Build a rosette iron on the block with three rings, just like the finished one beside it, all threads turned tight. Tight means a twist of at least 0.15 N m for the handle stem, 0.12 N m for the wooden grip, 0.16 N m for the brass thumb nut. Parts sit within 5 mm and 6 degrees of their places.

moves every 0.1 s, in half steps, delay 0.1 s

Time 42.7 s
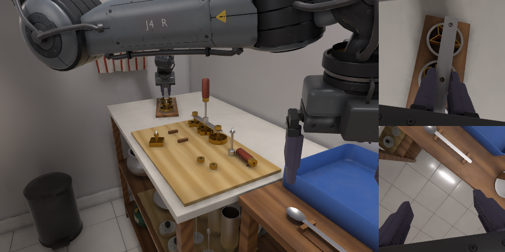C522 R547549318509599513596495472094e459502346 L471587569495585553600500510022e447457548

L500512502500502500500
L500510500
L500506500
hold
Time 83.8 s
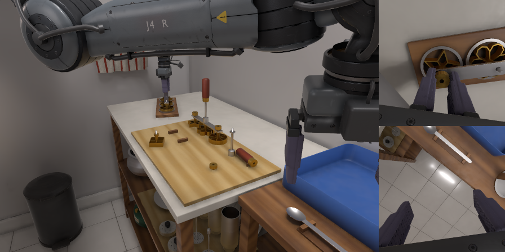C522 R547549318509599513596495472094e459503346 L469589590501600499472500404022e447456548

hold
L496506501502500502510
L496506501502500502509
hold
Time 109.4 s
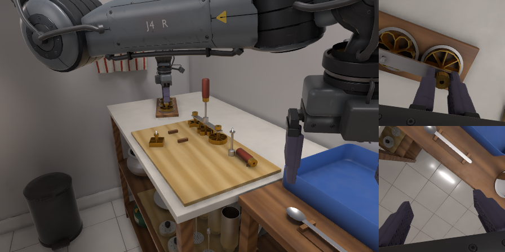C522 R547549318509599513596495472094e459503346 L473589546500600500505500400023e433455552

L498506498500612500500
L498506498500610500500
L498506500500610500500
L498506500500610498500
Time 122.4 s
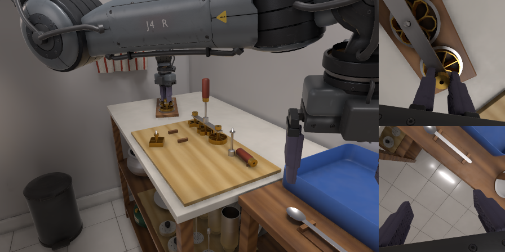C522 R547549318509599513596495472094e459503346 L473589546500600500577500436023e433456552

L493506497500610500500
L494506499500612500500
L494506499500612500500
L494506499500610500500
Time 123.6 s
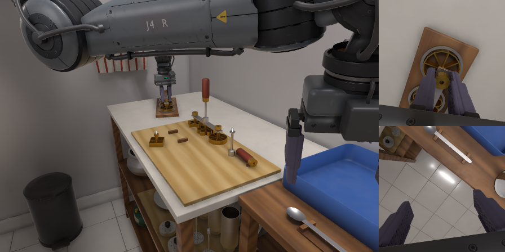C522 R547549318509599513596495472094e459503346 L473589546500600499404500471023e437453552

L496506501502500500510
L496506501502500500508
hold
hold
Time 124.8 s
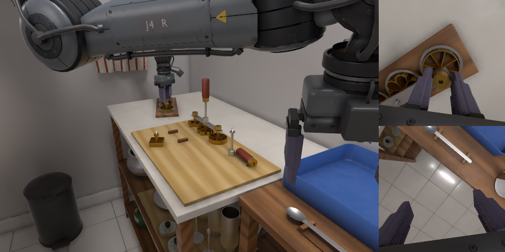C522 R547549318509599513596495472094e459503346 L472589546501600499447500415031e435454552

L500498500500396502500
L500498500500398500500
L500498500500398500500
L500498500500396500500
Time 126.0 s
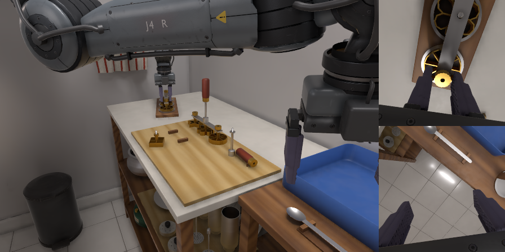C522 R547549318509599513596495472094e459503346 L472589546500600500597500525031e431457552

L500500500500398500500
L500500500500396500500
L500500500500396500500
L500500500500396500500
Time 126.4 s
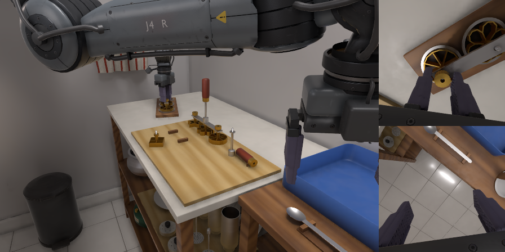C522 R547549318509599513596495472094e459503346 L472589546500600500550500586031e429458551

L500500500500396500500
L500500500500398500500
L500500500500422500469
L500500500498462500500
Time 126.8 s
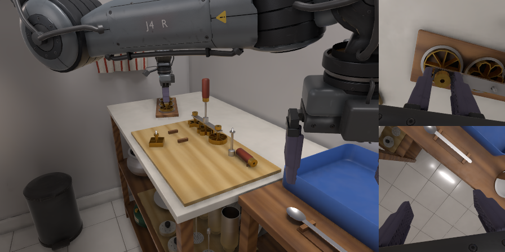C522 R547549318509599513596495472094e459503346 L472589546500600500471500596031e426460550

hold
L500500500
hold
hold
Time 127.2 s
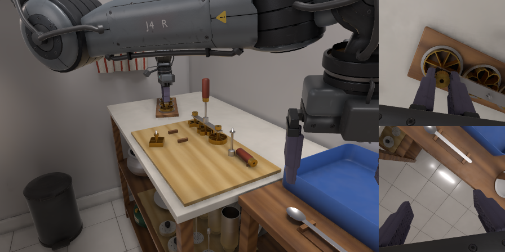C522 R547549318509599513596495472094e459503346 L472589546500600499467501595022e425461550

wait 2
L500504500
L500508500500508500500
L500508500502544500500
L500508500502582500500
L500508500500600500500
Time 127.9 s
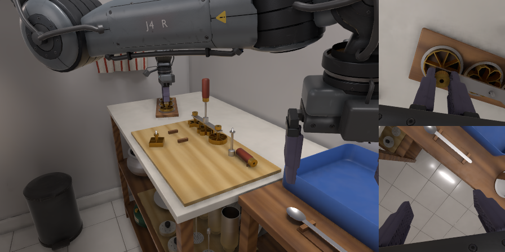C522 R547549318509599513596495472094e459503346 L472589546500600500481500598022e426460550

L500508498500604498500
L500508498500604498500
L500508498500604500500
L500508498500606500500e516494500
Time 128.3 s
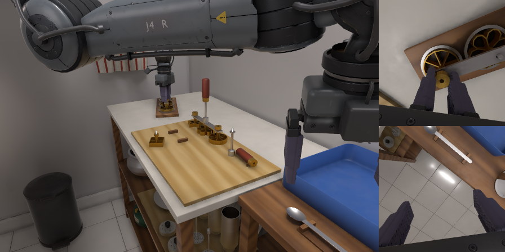C522 R547549318509599513596495472094e459503346 L472589546500600499555500583022e428459551

L500508498500606500500
L498508498500604500500
L498508498500604498500
L498508498500606498500
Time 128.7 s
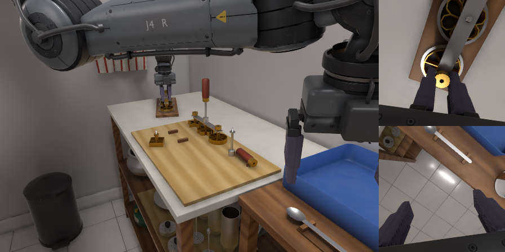C522 R547549318509599513596495472094e459502346 L472589546500600499600500509022e431456551

L498508498502604500500
L498508498502604500500
L498508498500606500500
L498508498500606500500
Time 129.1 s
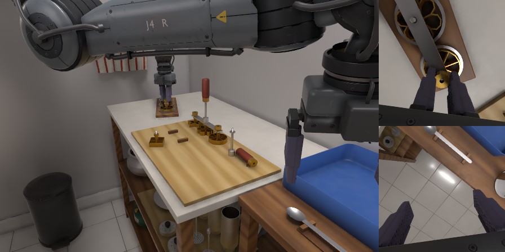C522 R547549318509599513596495472094e459502346 L473589546500600500583500444022e433456552

L498508498500604500500
L496508499500604500500
L496508499500604500500
L496508499500606500500
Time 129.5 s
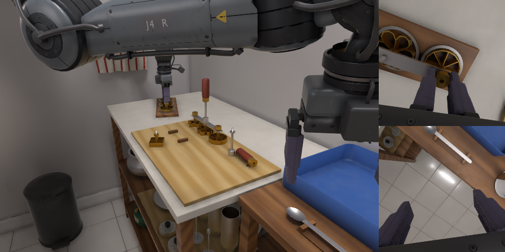C522 R547549318509599513596495472094e459502346 L473589546500600500508500400022e435455552

L496508499500606500500
L496508499500604500500
L496506501500604500500
L496506501500606500500
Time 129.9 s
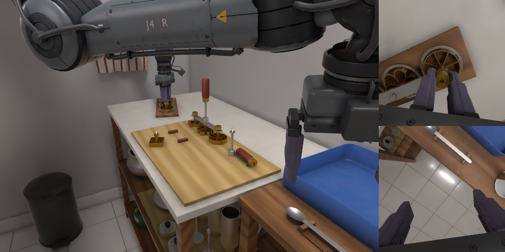C522 R547549318509599513596495472094e459502346 L473589546500600500435500424022e436454552

L498506500500600500500
L498506500500564500500
hold
hold
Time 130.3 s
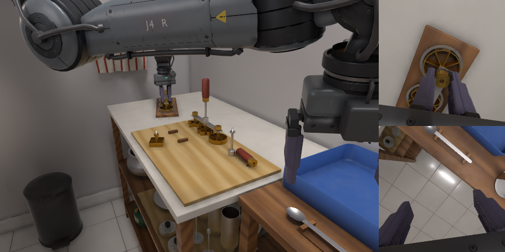C522 R547549318509599513596495472094e459502346 L472589546500600500404500471023e437453552

hold
L500504498500502500516
hold
hold
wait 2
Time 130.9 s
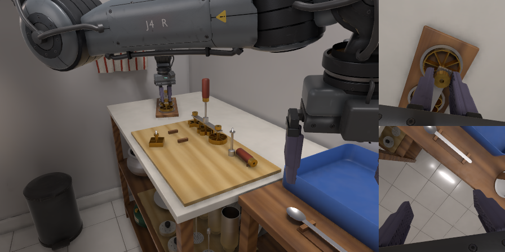C522 R547549318509599513596495472094e459503346 L472590546500600499404500471039e437454552

hold
hold
hold
L500498500500460500492
L500496500500418500500
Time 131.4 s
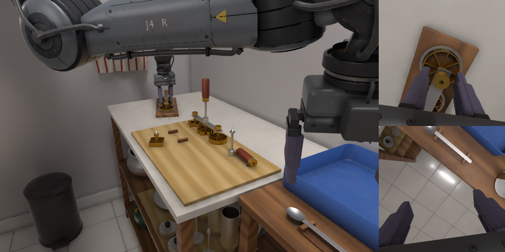C522 R547549318509599513596495472094e459502346 L472590546500600500408500460039e436454552

L500496500500402500500
L500498500500408500500
L500498500500444500500
L500500500500482500469
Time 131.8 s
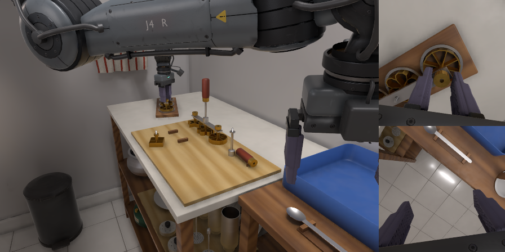C522 R547549318509599513596495472094e459502346 L472589546501600500448500415031e435454552

hold
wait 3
L500504498
L500508498500506500500
L500508498500534500500
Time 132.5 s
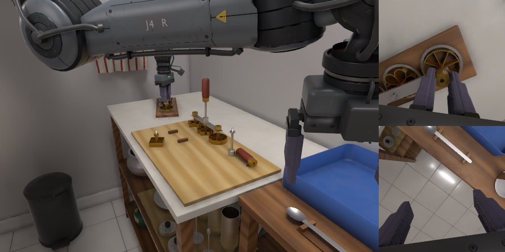C522 R547549318509599513596495472094e459502346 L472589546501600500449500414023e435454552

L500508498500564500500
L500508498500578500500
L500506500500576500500
L498504500500548500500
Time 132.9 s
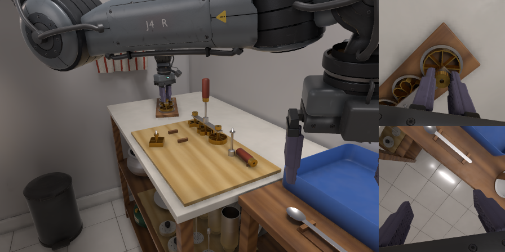C522 R547549318509599513596495472094e459502346 L472589546500600500420500440023e436454552

L500504500
hold
hold
L500504500500504500517
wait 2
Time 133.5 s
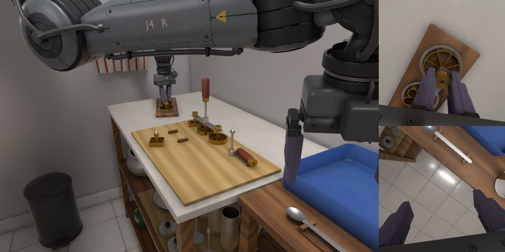C522 R547549318509599513596495472094e459502346 L472589546500600499410500457022e436454552

hold
hold
hold
hold
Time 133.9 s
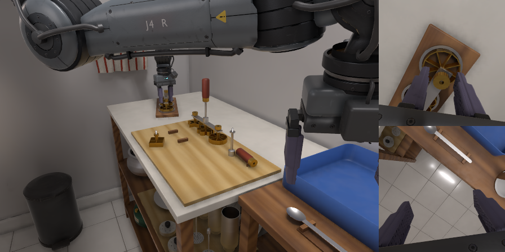C522 R547549318509599513596495472094e459503346 L472590546500600499409500458039e436454552

hold
L501466494500468500500
L506436483500440498500
L517442449497446490500
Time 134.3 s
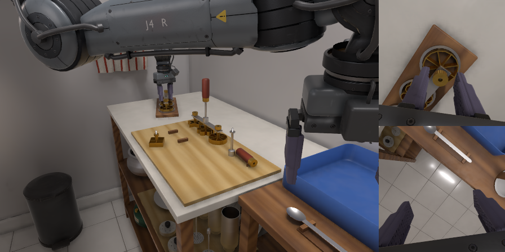C522 R547549318509599513596495472094e459503346 L472585545501600500417500444039e435452553

L526464407495464482500
L531480384495478479500
L533488382494486477503e507516495
L535492382496490476500
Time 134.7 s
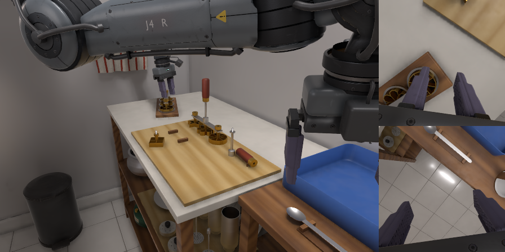C522 R547549318509599513596495472094e459503346 L479577521517599497436509424039e433448554

L537492381496492476500
L535494382495492479500
L537494383493492481500
L543492384494492485500
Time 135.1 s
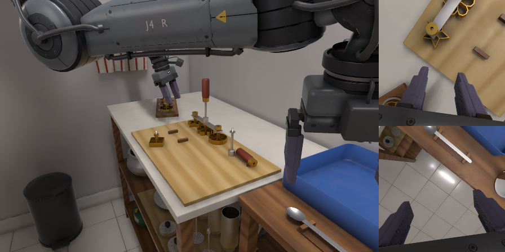C522 R547549318509599513596495472094e459503346 L486576498531595496442516420042e435455552

L546492388497492490500
L552492391497492494500
L559494394496492499503
L565494397497490505500
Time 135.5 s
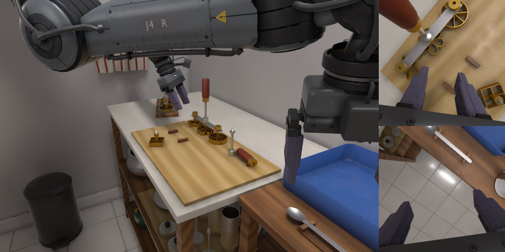C522 R547549318509599513596495472094e459503346 L498574470537593495449516415042e444473540

L568494403498490510500
L573494408498492516500
L576496414501492520500
L581496417502492526500
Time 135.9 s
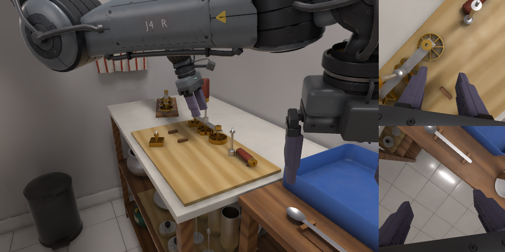C522 R547549318509599513596495472094e459503346 L515573449527596496454510412045e459487519

L579496423502492530500
L573494432502492530500
L562494444504494526500
L545496461503496520500
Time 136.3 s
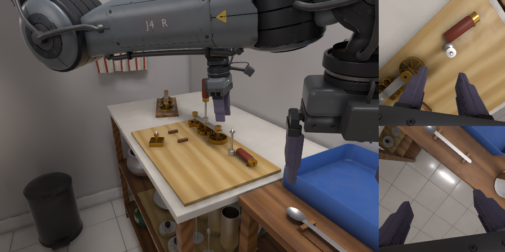C522 R547549318509599513596495472094e459503346 L531571434506600499458502409045e479488490

L529498477502498514500
L515502492501498508500
hold
hold
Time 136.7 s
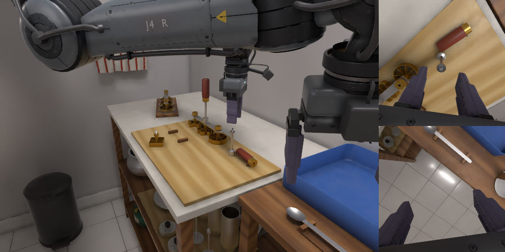C522 R547549318509599513596495472094e459503346 L535571431499600500459500409045e484484481

hold
hold
L498522500
L496544503500500498500
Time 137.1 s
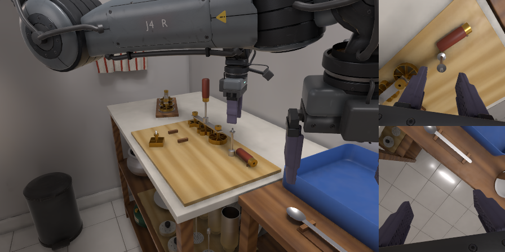C522 R547549318509599513596495472094e459503346 L535573431500600500459500409045e484485481

L496550501
L498546500
L500536500
L500524500500500500460
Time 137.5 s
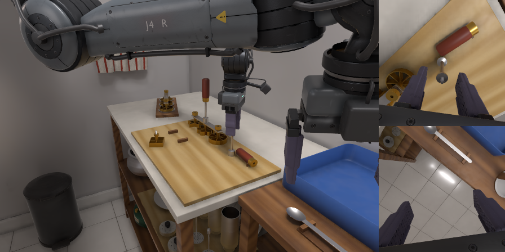C522 R547549318509599513596495472094e459503346 L534582431500600500459500409045e483486479

L500512500500500500460
L500506500500500498460
hold
hold
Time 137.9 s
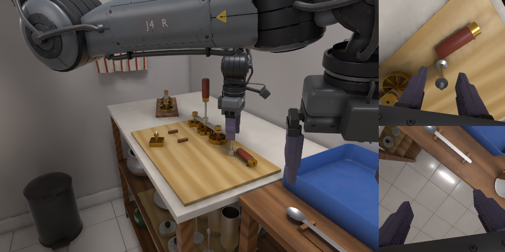C522 R547549318509599513596495472094e459503346 L534585431501600500459500409032e482487478

L502500500500500500468
hold
hold
hold
L498478500500478500500
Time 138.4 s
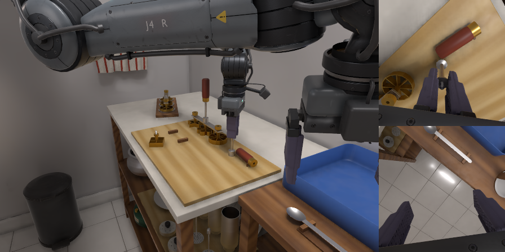C522 R547549318509599513596495472094e459503346 L534585431501600500459500409016e482486478

L494456503500454500500
L474450516500434502500
L446452530500418502500
L418466549500414500500
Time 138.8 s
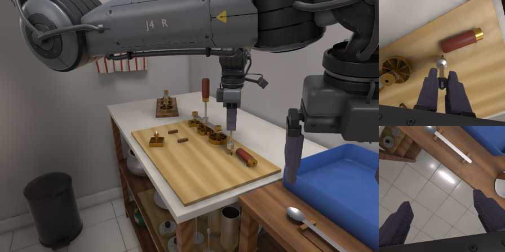C522 R547549318509599513596495472094e459503346 L532577432501600500489500401016e479489483

L402482561500418500500e415540569
L399490566500418502500e439510590
L401490569500416502500e457482606
L407488579500414502500e463462615
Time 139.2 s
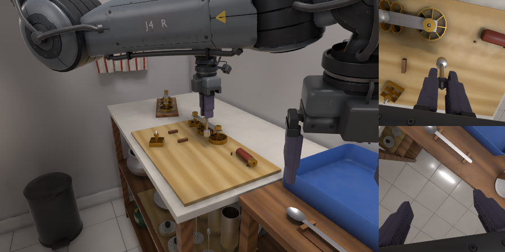C522 R546549318508599513596495472094e459503346 L512572444501600500551499414016e463496499

L408490585498410502500e467444618
L415490592498408502500e471428620
L424488598498406502500e457426608
L435488603498404502500e437434592
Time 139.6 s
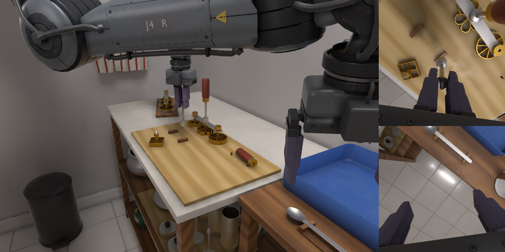C522 R547549318509599513596495472094e459503346 L491569466501600500597499474016e453480531

L443488606498406502500
L456488612498406502500
L467486616500406500500
L477486619500406500500
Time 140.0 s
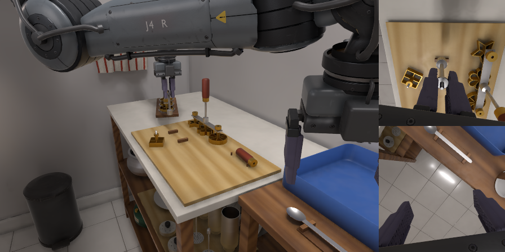C522 R547549318509599513596495472094e459503346 L480566490500600500589500546016e437464547

L482488620500406500500
L486488623500406502500
L486486623500408500500
L488486623500408500500
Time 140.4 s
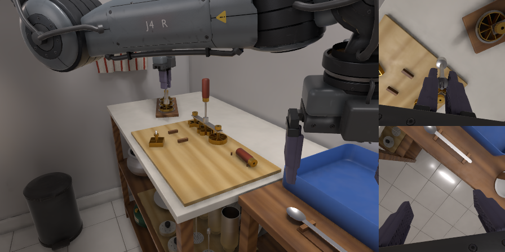C522 R547549318509599513596495472094e459503346 L476563517500600499536501593016e430445555

L486488623500408500500
L486488621500408500500
L486486621500408502500
L488486619502410502500
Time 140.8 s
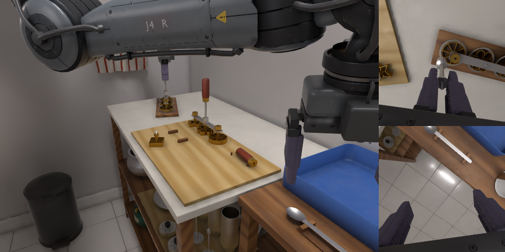C522 R547549318509599513596495472094e459503346 L473561541500600499475501597016e428434557

L488490611502416500500
L490510582500436500500
L494532552500460500500
L497540523502482500500
